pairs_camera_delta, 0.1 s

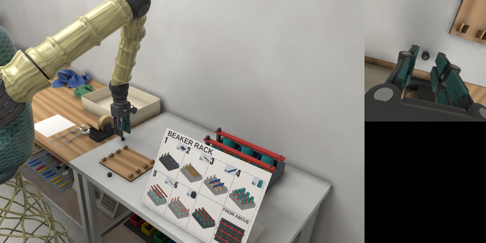R -284 42 1657, -2 87 50, -65 37 -67, 34. Camera 926, 2 -87 -50

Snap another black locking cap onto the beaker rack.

position x=-1 y=+13 z=+7
